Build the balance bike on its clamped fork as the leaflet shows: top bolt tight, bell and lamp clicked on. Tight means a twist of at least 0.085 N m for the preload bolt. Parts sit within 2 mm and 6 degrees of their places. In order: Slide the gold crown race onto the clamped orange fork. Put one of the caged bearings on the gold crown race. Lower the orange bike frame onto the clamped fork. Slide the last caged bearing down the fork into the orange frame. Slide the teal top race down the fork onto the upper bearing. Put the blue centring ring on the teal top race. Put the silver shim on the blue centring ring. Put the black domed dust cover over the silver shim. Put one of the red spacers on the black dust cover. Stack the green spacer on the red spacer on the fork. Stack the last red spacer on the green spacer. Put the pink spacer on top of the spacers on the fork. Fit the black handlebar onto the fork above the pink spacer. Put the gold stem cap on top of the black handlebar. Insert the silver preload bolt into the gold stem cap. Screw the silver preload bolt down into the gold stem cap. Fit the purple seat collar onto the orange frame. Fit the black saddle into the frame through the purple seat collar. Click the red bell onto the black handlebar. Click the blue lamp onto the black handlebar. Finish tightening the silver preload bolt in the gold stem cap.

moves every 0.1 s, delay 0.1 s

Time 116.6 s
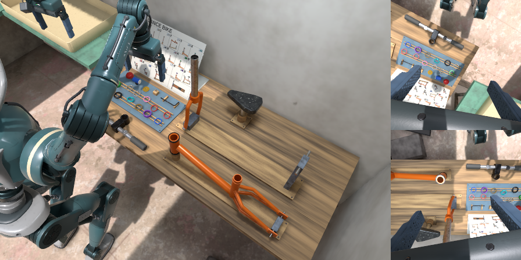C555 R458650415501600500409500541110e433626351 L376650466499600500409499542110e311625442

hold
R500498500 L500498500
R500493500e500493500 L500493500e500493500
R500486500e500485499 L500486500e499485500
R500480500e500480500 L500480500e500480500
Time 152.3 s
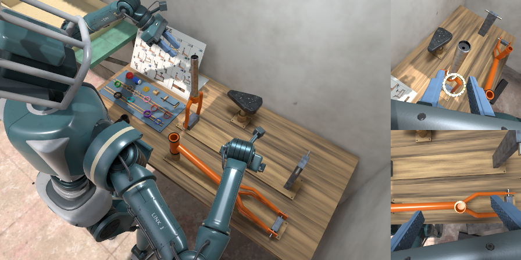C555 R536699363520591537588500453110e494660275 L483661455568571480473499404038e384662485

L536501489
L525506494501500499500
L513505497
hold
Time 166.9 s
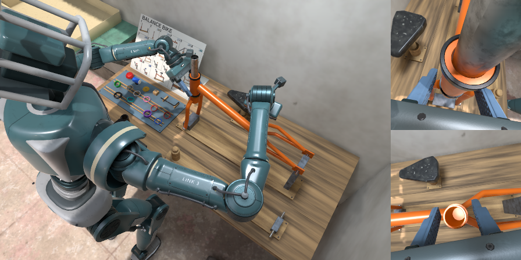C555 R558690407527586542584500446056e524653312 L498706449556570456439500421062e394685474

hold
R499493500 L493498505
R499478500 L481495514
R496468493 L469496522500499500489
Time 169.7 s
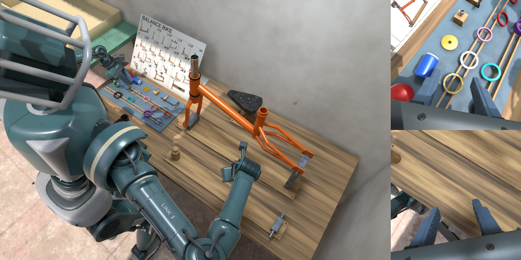C555 R531726363496593537599499512054e499655279 L414761512556581482470500405051e331692472

hold
hold
R501500500
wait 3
L501504499500503500500
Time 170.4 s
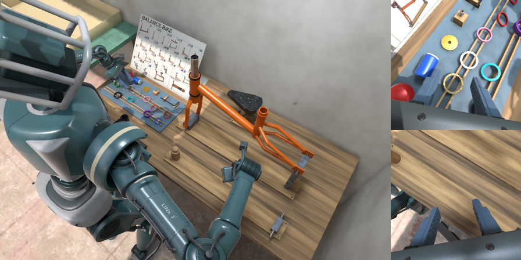C555 R532726363496593537599499512054e499655279 L414761512556581482470500405051e331692472

L501508499500506500500
L501510499500506500500
L501509499500505500500
L501510500
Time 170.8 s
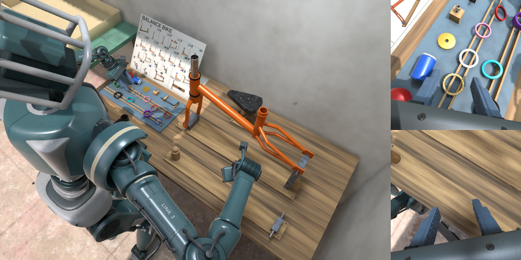C555 R532726363496593537599499512054e499655279 L414763511555581478463500407051e334694472

L500511500
hold
hold
L500500500
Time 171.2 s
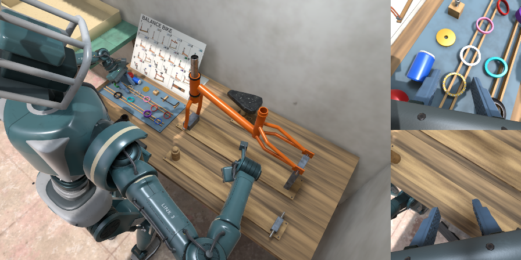C555 R532726363496593537599499512054e499655279 L414767511554581477461500408051e337695472

L500500500500500500482
hold
hold
hold
hold
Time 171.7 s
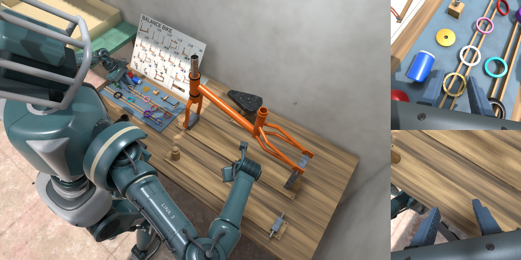C555 R532726363496593537599499512054e499655279 L414767511554581477461500408038e337695472

hold
L500500500500500500494
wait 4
L501484500
L502467499
L509458494500499500500
L518455486500498500500
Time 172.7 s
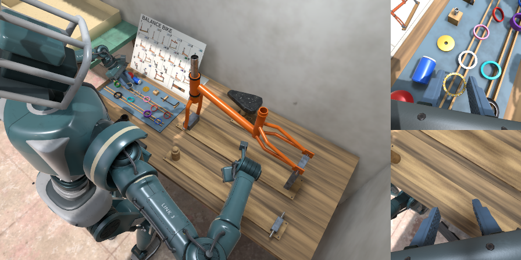C555 R532726363496593537599499512054e499655279 L415760511554581478461500408038e334692473

L525456481500498500500
L528459477499497500500
L529460476499497499500
L529460477500497499500
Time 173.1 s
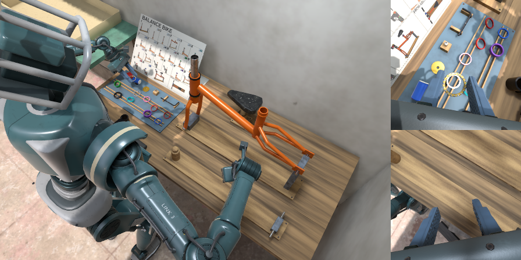C555 R532726363496593537599499512054e499655279 L424741503555581479465500406038e331686475

L530461477500497500500
L530461476500497500500
L530460477500497500500
L529460477500497500500
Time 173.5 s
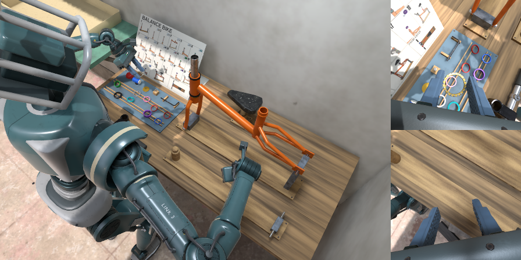C555 R532726363496593537599499512054e499655279 L437723492556581482469500405038e335683478

L530460476500496499500
L530461476500496499500
L530460476499497500500
L529460477499497500500
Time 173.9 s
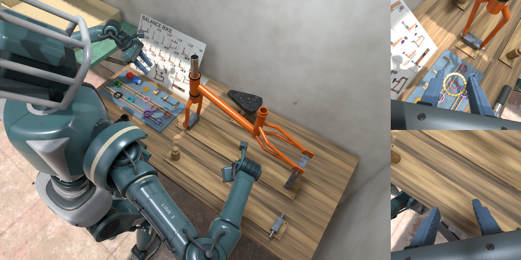C555 R532726363496593537599499512054e499655279 L450706481557581485474501403038e345681482

L529461477500497500500
L529461477500497500500
L530460476500497499500
L529460476500497499500
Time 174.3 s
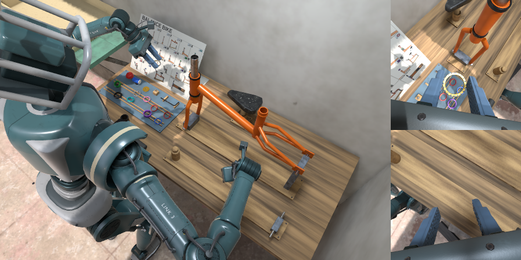C555 R532726363496593537599499512054e499655279 L460690472557581487478500403038e362675486

L529460477500497500500
L529460477500497500500
L531461476500496499500
L533464477500496499500
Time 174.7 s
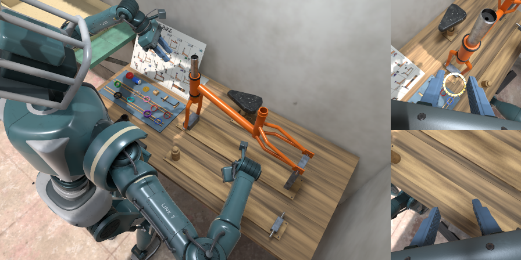C555 R532726363496593537599499512054e499655279 L475670460558581490483500402038e381665485

L539474481
L544488486
L539499491
L528505496
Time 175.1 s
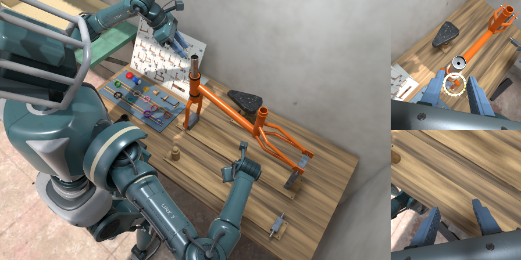C555 R532726363496593537599499512054e499655279 L491659451558581492486500401038e399654478

L514505499
hold
L500501500500500500500
hold
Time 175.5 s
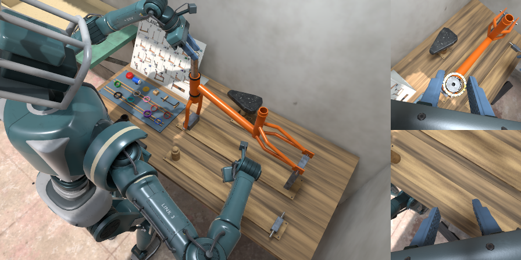C555 R532726363496593537599499512054e499655279 L499661449559581492486500401038e404654475

hold
L501504501
L501508501
L500512501
L500517500
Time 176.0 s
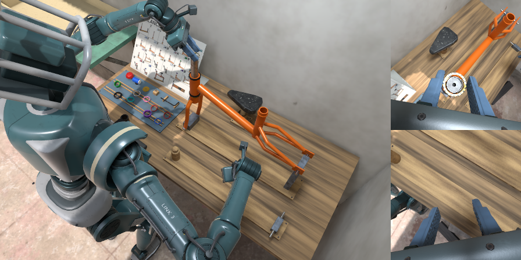C555 R532726363496593537599499512054e499655279 L499663449558581492486500401038e404655475

L500526500
L500534500
L500534500
L500529500
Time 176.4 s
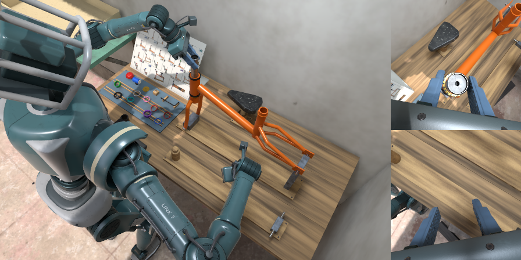C555 R532726363496593537599499512054e499655279 L499673449558581492486500401038e402661476

L500520500
L499513500
L499506500
hold
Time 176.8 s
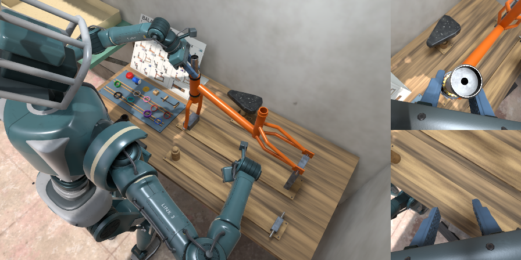C555 R532726363496593537599499512054e499655279 L499683449559581492486500401038e400667477

hold
L500500500500500500511
hold
hold
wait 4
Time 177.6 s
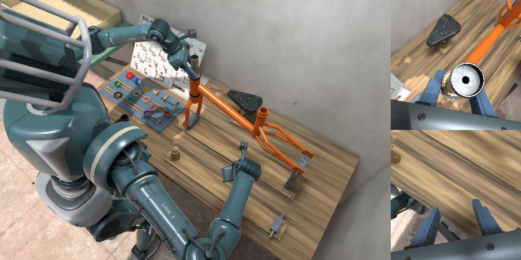C555 R532726363496593537599499512054e499655279 L499684449559581492486500401045e400667477

hold
L492499501
L478497503
L466498506500499501500
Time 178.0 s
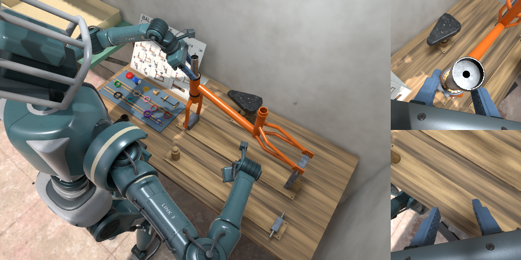C555 R532726363496593537599500512054e499655279 L497683450558581492486500401049e399667477

L460503509500497501503
L461514513499494502500
L464527518498489504500
L468535522497486505500
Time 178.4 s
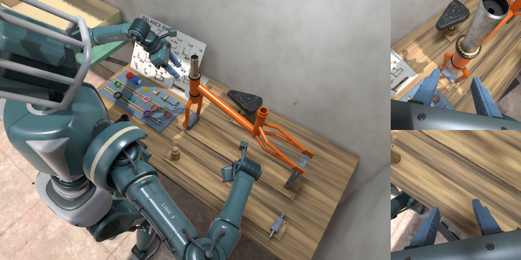C555 R532726363496593537599499512054e499655279 L480687455557582496494499400052e385670483

L469537523498486505500
L468538523498486505500
L468538523498485505500
L468537523498485505500
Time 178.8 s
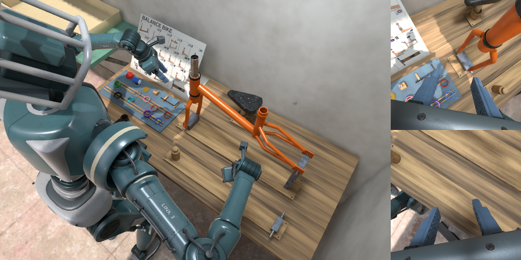C555 R532726363496593537599499512054e499655279 L468701464552585503513496401052e370677485

L468537522498486505500
L468537522498486505500
L467538522498486505500
L468537522498486505500
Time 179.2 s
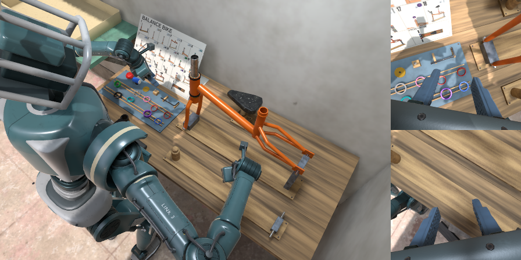C555 R532726363496593537599499512054e499655279 L454718474544589511535495406052e357682483

L468537522498485505500
L468537522498485504500
L467536522498486504500
L468535521498486505500
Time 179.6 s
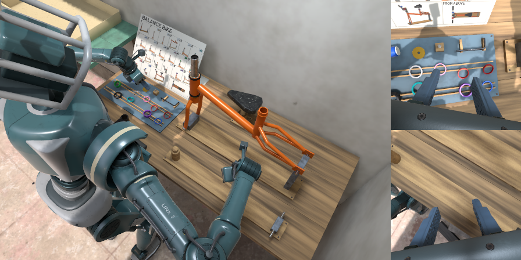C555 R532726363496593537599499512054e499655279 L438737486533593517558495419052e346685480

L471533519498485506500
L473533516499487504500
L472535512500493502500
L474535507500498501500
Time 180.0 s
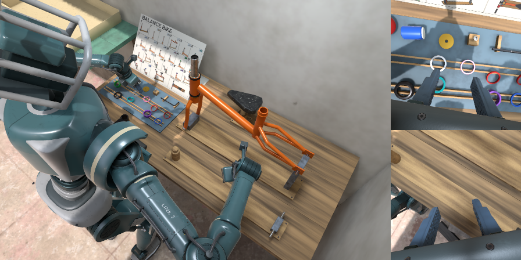C555 R532726363496593537599499512054e499655279 L428750493524595520572497431052e339688478

L481529503
L489519500
L495508499
hold
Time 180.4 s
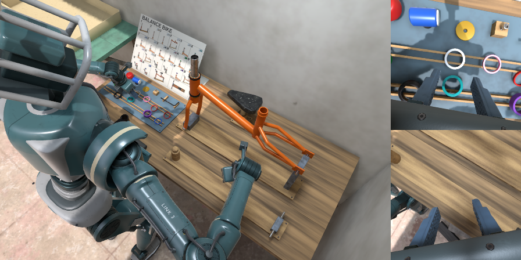C555 R532726363496593537599499512054e499655279 L419763495523595521573497432052e334690475

hold
L499506498
L497512496
L497513495
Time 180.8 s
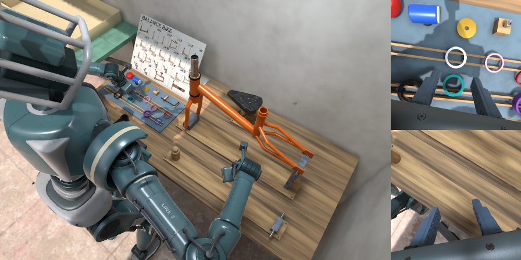C555 R532726363496593537599499512054e499655279 L418764495523595521573497432052e334690474

L498511497
L499507498
hold
hold
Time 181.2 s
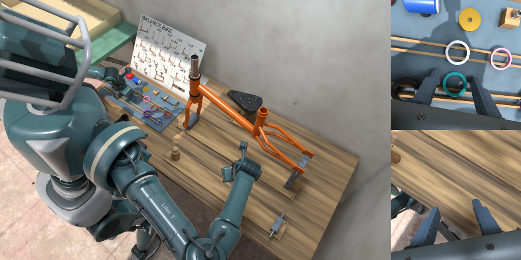C555 R532726363496593537599499512054e499655279 L417769494523595521573497432052e334692473

L500499500500500500481
hold
hold
hold
hold
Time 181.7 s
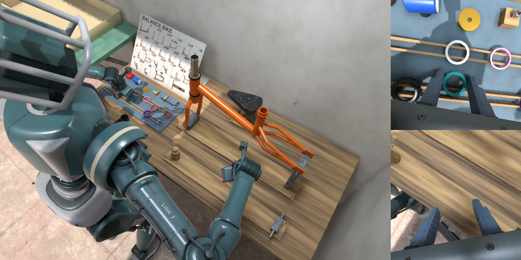C555 R532726363496593537599499512054e499655279 L417768494523595521573497432039e334692473

hold
L500500500500500500494
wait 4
L503486504e501492505
L507471507
L512462504500502500500
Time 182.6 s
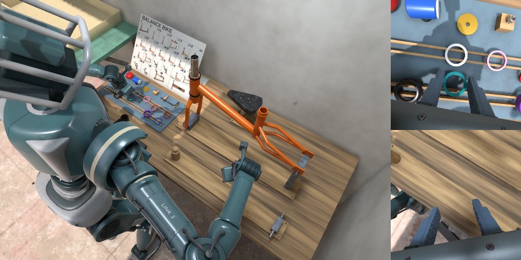C555 R532726363496593537599499512054e499655279 L418764495523595521573497432038e334690474

L517460498500505499500
L523459491501508497500
L527460485501512496500
L528459483501513496500
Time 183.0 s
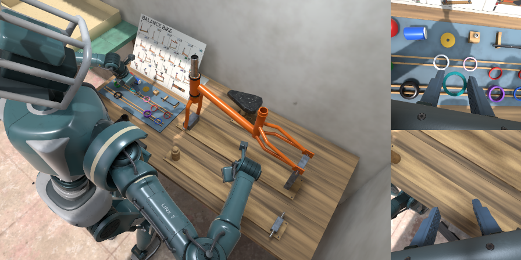C555 R532726363496593537599499512054e499655279 L426746492528594519566496425038e336686477

L529458483502513496500
L529458483502513496500
L529458483501513496500
L529458482501513496500e523488510
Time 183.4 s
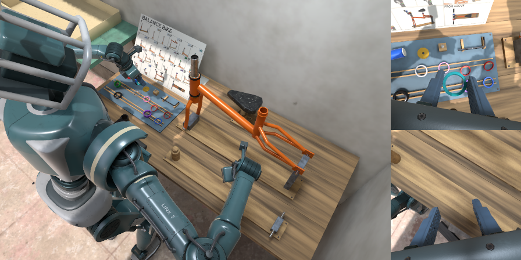C555 R532726363496593537599499512054e499655279 L439727484537592515550495413038e342683481

L529458482501512496500
L529458482501512496500
L529458482501513496500
L528458483501513496500
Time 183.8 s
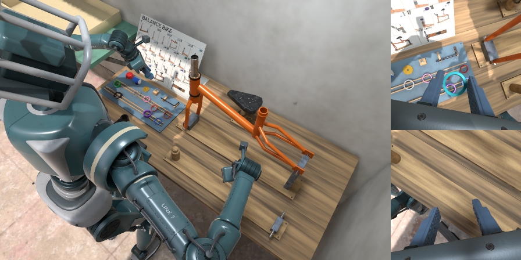C555 R532726363496593537599499512054e499655279 L450711477544589510534494406038e353678484

L528458483502512496500
L528458482502512496500
L529458481501513496500
L529457482501513496500
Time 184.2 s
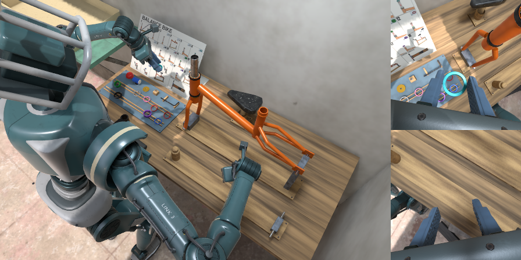C555 R532726363496593537599499512054e499655279 L463690468551586502512495401038e366672486

L528458482502513496500
L528457482502513496500
L527459483501512496500
L527462483501513496500
